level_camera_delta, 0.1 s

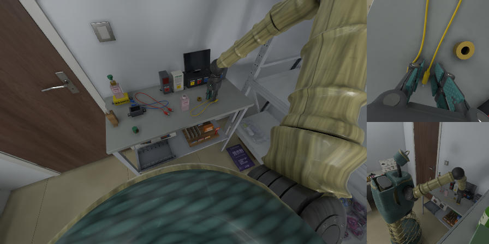R 202 595 693, 0 100 -1, -68 1 73, 28. Base. Head -20 52. Camera 614, 0 79 62, 100 0 0

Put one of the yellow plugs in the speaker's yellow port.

R500502499499500500501 B500500500 E500500
